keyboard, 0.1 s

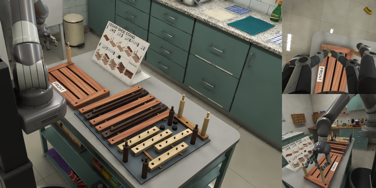R -551 918 1673, -16 95 26, 65 -10 76, 5, tips 0 -16 175, 30 95 176, 0 13 177, -30 95 176. Base. Camera 1131, 4 59 81, 100 -8 0

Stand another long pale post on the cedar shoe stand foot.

> f1 x5
